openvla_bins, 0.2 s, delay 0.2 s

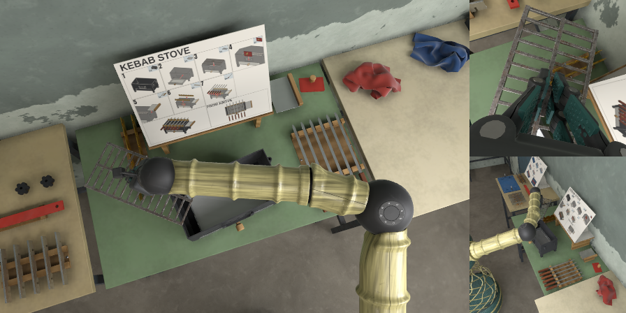R -273 61 990, -46 8 88, 37 -89 27, 8. Base. Camera 1221, 0 -29 -96

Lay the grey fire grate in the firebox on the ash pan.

156 134 131 128 120 100 0 128 128 128
